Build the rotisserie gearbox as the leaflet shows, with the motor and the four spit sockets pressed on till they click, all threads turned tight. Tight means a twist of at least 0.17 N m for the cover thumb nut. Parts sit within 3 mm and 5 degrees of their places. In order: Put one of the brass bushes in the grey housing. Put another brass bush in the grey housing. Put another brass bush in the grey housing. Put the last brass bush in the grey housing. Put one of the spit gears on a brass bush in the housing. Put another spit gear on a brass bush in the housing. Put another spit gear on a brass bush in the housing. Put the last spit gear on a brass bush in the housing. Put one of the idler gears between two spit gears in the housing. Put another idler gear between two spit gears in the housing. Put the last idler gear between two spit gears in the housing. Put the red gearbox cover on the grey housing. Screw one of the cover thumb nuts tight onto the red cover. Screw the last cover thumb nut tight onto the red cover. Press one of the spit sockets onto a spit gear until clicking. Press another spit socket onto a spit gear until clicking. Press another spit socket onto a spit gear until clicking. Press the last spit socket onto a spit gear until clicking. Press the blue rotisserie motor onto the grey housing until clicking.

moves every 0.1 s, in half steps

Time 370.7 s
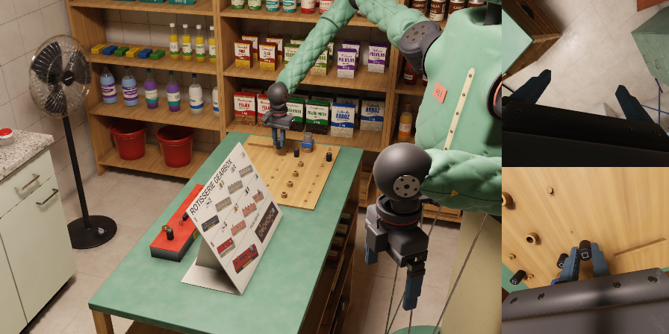C530 R524761750500600500412500548021e607629808 L556660431500600500532500405110e681624427

R432462421500498500500
R429472416500498500500
R431478417
R431478417499498502500
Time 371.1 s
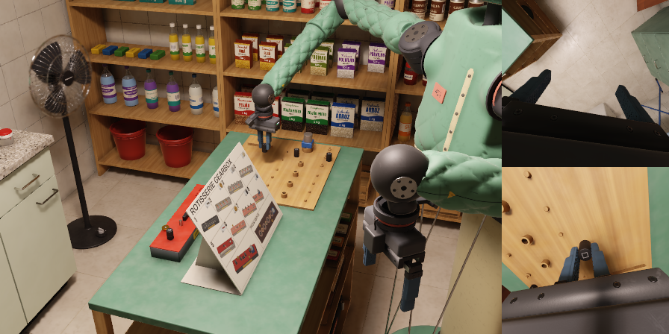C530 R509756733501600500412501547021e595637805 L555661431501600500532500405110e680624427

R431476417499496502500
R431478417
R432478415
R432478415
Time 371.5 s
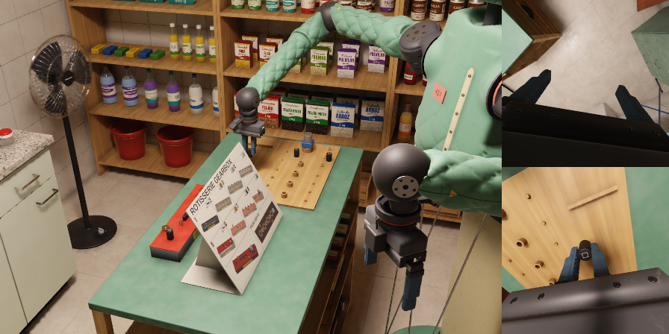C530 R494752716500600500411500545021e580647799 L555660431500600500532500405110e681624427

R430480414499498502500e413546451
R432482415e412540446
R432480413502496501500
R438482414
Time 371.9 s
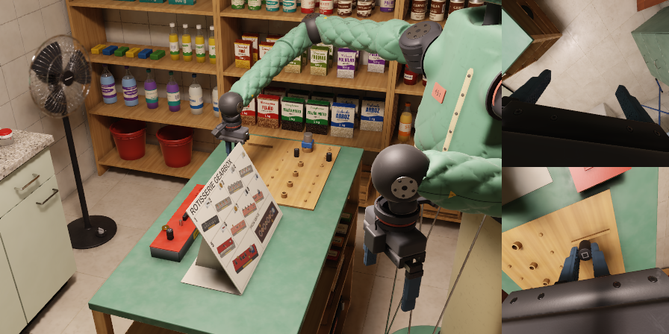C530 R480749698500600500410500544021e564656789 L555661431500600500532500405110e681624427

R437482410
R438484408499498502500
R441486411
R442488407
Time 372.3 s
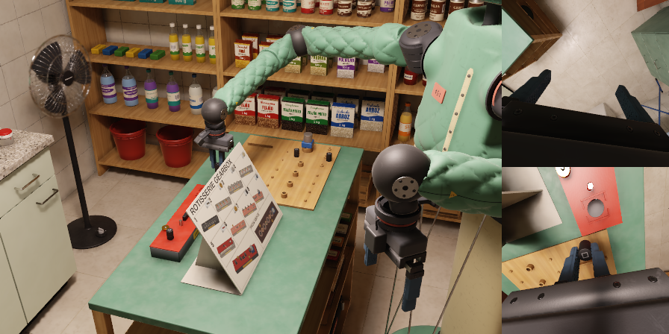C530 R467746679500600500410500543021e549663776 L555661431500600500532500405110e681624427

R444490408499498502500
R445492404e423526410
R447494405500498500500
R450496403500498500500
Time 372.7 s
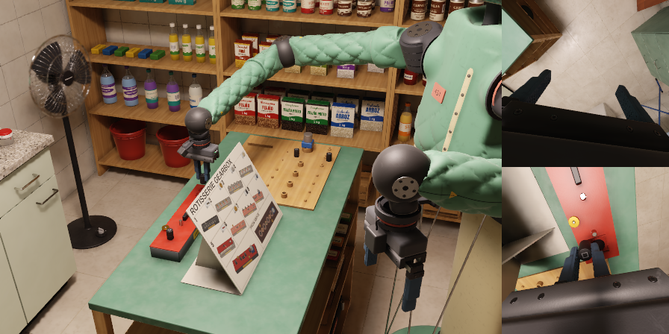C530 R457745662500600500409500542021e534668760 L555661431500600500532500405110e681624427

R452496402
R453498400499498502500
R454502403499496502500
R456508409
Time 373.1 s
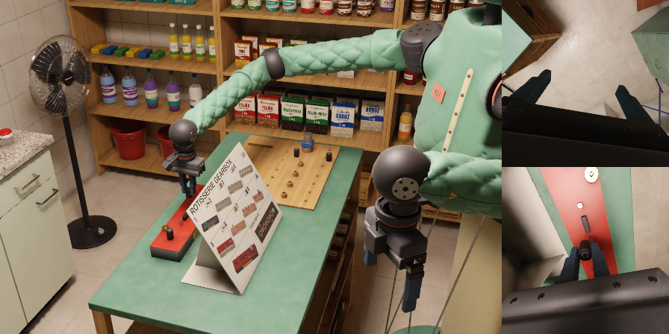C530 R446746641500600500408500540021e523672741 L555661431500600500532500405110e682624427

R460514417
R472520439
R483522466
R493514489
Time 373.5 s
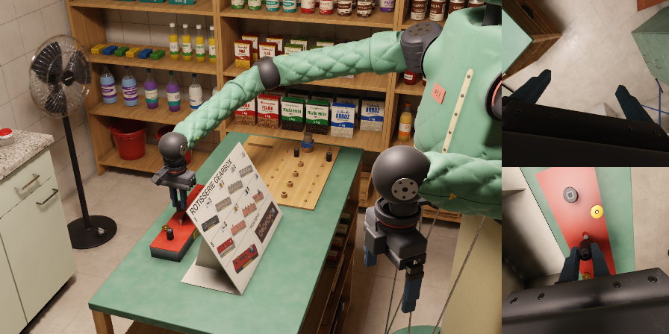C530 R439750627500600500408500540021e517676728 L555661431500600500532500405110e682624427

R500504500
hold
R503498503500498500500
hold
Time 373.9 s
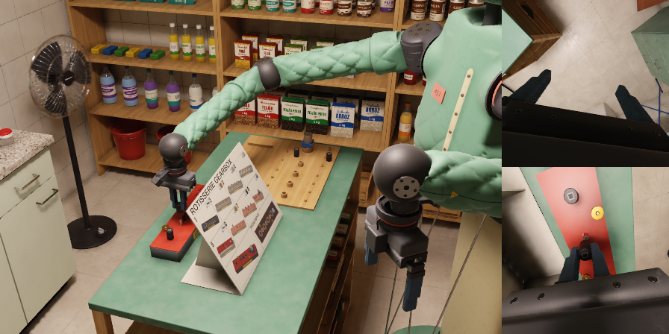C530 R440751627500600500408500539021e517676727 L556661431500600500532500405110e682624427

R499498502500500500500
R499500502
R501514504
R501532504
